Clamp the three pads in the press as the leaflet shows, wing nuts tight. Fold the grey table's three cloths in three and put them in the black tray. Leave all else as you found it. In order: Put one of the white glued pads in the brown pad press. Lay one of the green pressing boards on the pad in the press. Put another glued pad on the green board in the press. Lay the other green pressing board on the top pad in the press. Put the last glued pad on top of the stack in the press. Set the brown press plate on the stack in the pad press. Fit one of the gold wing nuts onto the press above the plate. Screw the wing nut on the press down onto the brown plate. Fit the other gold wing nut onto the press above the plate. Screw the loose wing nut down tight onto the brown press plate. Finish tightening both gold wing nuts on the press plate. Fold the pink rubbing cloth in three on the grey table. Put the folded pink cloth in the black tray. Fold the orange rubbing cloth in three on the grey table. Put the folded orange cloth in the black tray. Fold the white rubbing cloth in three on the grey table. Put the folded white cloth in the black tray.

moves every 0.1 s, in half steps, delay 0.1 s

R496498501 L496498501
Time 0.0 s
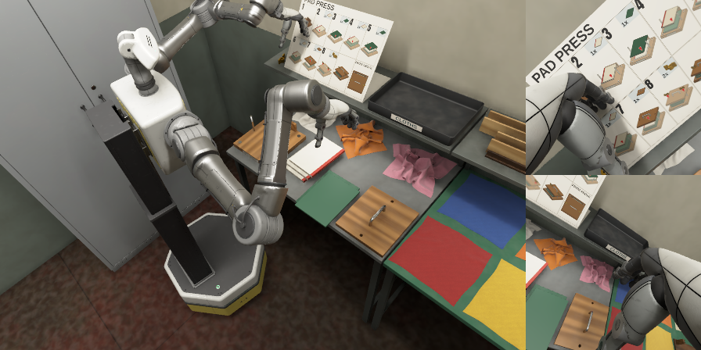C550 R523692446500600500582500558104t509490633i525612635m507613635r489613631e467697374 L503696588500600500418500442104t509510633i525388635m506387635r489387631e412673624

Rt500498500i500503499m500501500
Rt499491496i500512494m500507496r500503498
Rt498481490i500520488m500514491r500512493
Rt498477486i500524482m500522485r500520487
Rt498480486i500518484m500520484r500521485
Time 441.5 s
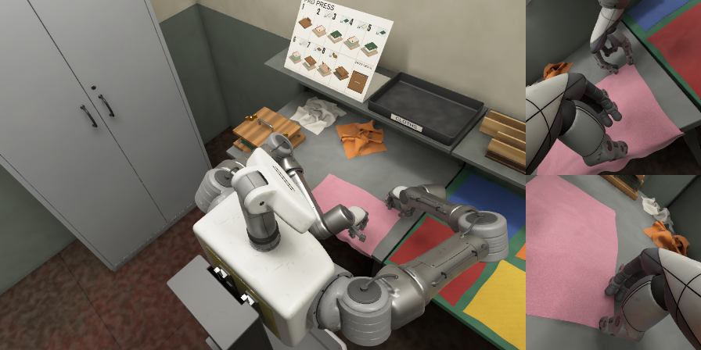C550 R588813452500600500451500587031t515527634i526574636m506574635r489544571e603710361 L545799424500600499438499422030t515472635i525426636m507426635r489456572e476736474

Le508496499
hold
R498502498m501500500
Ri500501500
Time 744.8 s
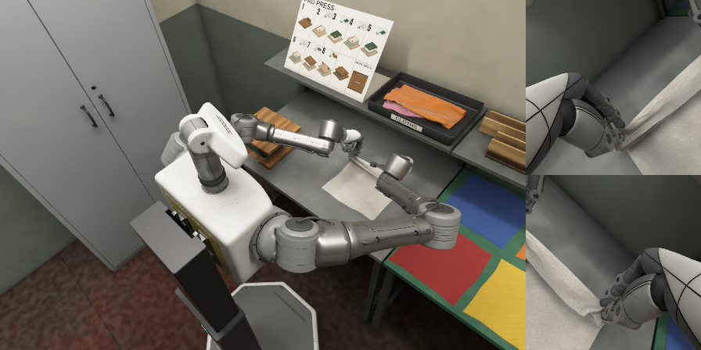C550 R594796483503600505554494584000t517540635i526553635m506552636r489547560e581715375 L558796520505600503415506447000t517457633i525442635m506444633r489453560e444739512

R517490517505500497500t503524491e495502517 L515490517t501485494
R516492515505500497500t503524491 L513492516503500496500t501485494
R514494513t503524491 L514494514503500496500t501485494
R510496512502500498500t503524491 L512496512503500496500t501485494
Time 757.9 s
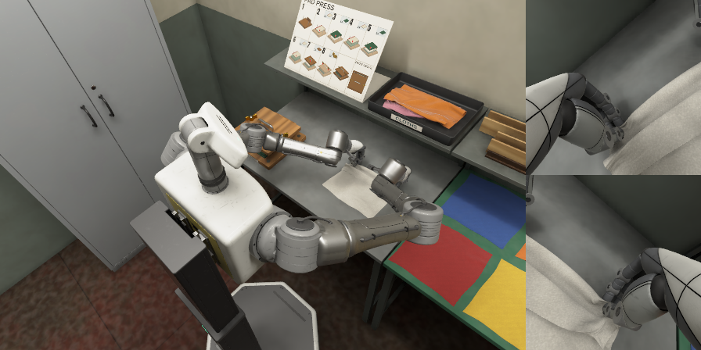C550 R593812483498600498565503576000t518546633i525560634m506558634r489547560e576724383 L559812518499600498423498437000t518453633i526440634m507442634r489454560e451745504

R495468495t501514494i499492497m500493497 L496468497t501486494
R495462495t501514494m500492497e510474500 L495464495t501486494
R493460495t501514494i499491497e511472498 L493460493t501486494
R491458492500498498500t501514494e511472494 L491458492500502500500t501486494
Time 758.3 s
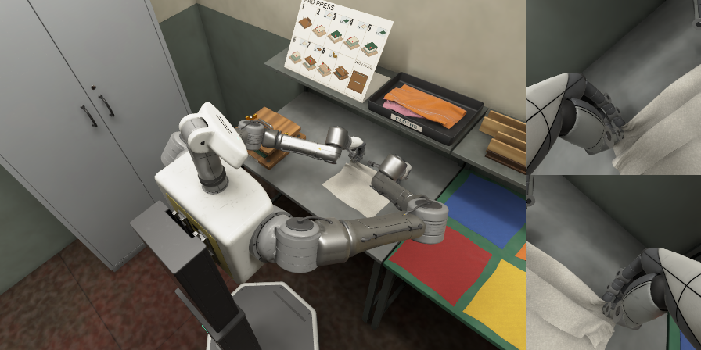C550 R593805482498600498566503575000t518546633i526560635m507558634r489547560e578719381 L558806518499600499423499437000t518453633i526440634m506442634r489454560e450743506

R489456490t501515494 L489458492t501486494
R486458487502498498500t501515494 L486458487500502500500t501486494e493482517
R484458485502496498500t501515494 L484458485502504500500t501486494e491480519
R484458485502496498500t501516494 L482458485502504498500t501486494
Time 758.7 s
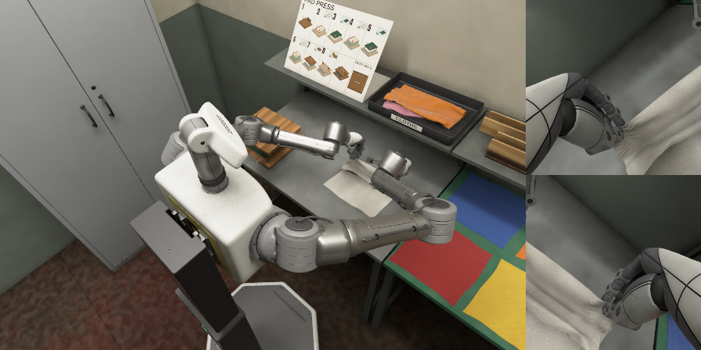C550 R590797480499600499564501577000t518545633i526559635m507557634r489547560e581714377 L556797516500600500422499438000t518453633i526440634m506443634r489454560e447739510

R482458485t501516494m499492496 L482458485500504498500t501486494
R482460485500498500500t501516494 L482460485t501486494
R482462485500496500500t501516494 L483460483t501486494
R483464483t501516493i498491497 L483462483500502502500t501486494
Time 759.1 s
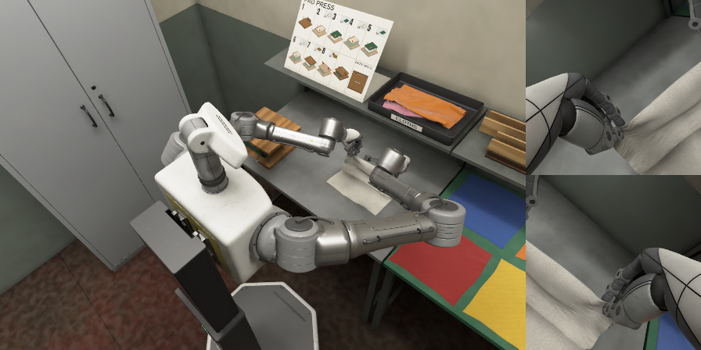C550 R587789477500600500563500578000t518546633i526559635m507557634r489547560e583710372 L553789512501600500421500439000t518453633i526440634m506443634r489454560e444737513

R481466483t501516493 L483466483t501486494
R483468483t501516493 L482468485t501486494
R482470485500498500500t501516493e506478491 L482470485500502500500t501486494
R484472485t501516493 L484474485t501486494
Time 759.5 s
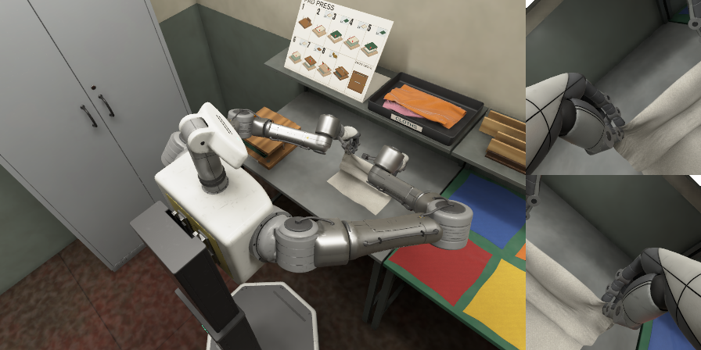C550 R584782474500600501562499579000t518546633i526559635m507557634r489547560e585705369 L549782509500600500420500440000t518453633i526440634m506443634r489454560e441735515

R484476487t501516493 L486476487t501486494
R486480487t501516493 L486480487t501486494
R489484490t501516493 L489484490t501486494
Rt501516493 Lt501486494
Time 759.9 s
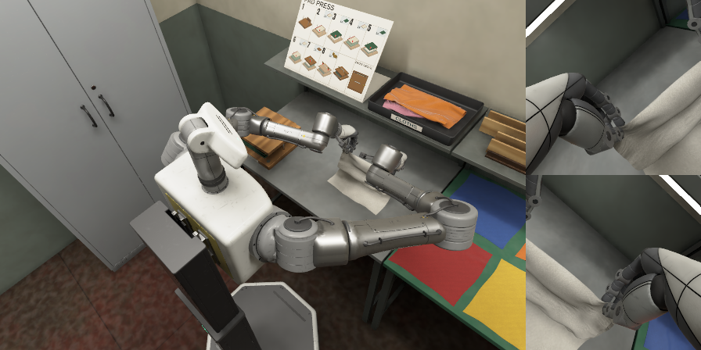C550 R582778472500600501562499579000t518545633i526559635m507557634r489547560e586703367 L547779507500600500419500441000t518453633i526440634m506443634r489454560e440734516

Rt501516493 L496496497t501486494
Rt501516493 Lt501486494
R496498499t501516493 Lt501486494
Rt501516493 L498498500t501486494
R496494497t501516494 L496494497t501486494
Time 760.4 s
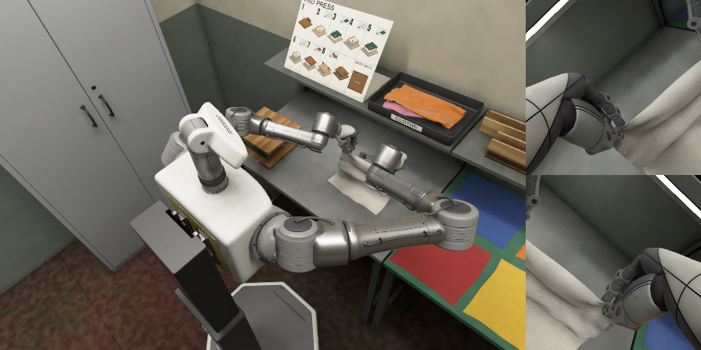C550 R581778471500600500562500579000t518545633i526559635m507557634r489547560e586703367 L547778507500600500419500441000t518453633i526440634m506443634r489454560e440734517

R493486493500498500500t501516494 L493486493t501486494
R488476488t501517493m499492496 L488476488500502500500t501486494e499486508
R483464483t501516493 L485464483t501486494e498480512
R481454481500498500500t501516493 L481454481500502500500t501486494
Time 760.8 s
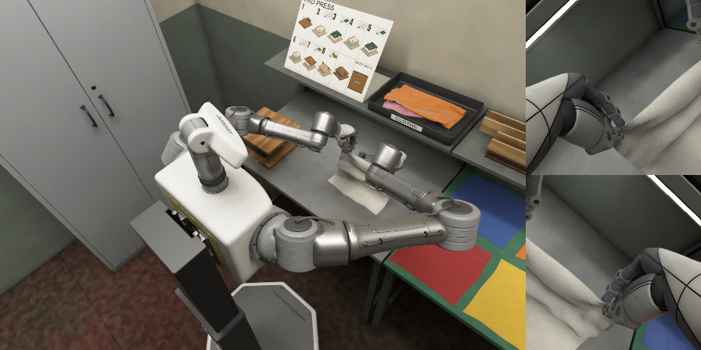C550 R580775470500600500561500579000t518545633i526559635m507557634r489547560e586700365 L546775505500600500419500441000t518453633i526440634m506443634r489454560e439732518

R481446481t501516493 L481446481t501486494
R485440481t501516493e504458487 L485440481t501486494
R487434484t501517493e504452490 L489434482t501486494
R490432484t501517493e504452488 L493432483t501486494
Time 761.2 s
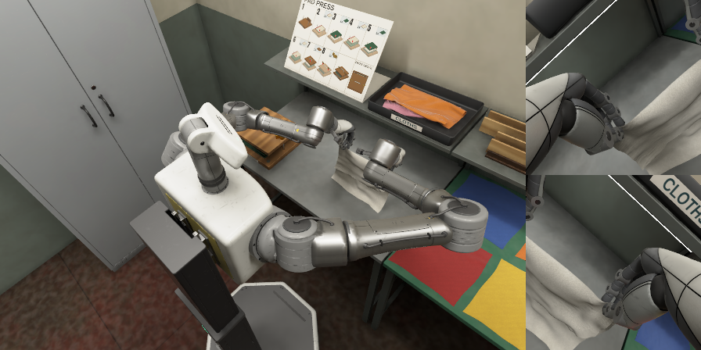C550 R577764466500600501560499580000t518545633i526559635m506557634r489547560e587692361 L543764501501600500419501442000t518453633i526440634m506443634r489454560e439727520

R494428485t501517493e502452488 L494428485500502502500t501486494e513482504
R498426486t501516493 L498426486t501486494e521458508
R500428486t501516493 L500428486t501486494e523450510
R500428488t501517493 L502428488t501486494e523452508
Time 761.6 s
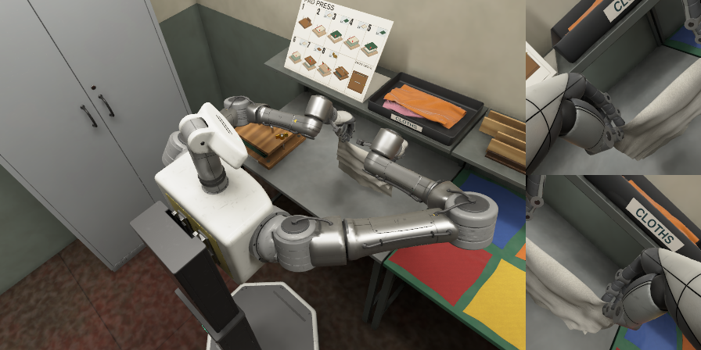C550 R576749463500600501560499580000t518545633i526559635m506557634r489547560e587682357 L542749498500600500418500442000t518453633i526440634m506443634r489454560e443719522

R504428488t501517493 L504428490t501486494
R506428491t501517493 L508426491t501486494
R508428491t501517493 L508428489500500498500t501486494
R510428491500500498500t501517493 L510428491t501486494
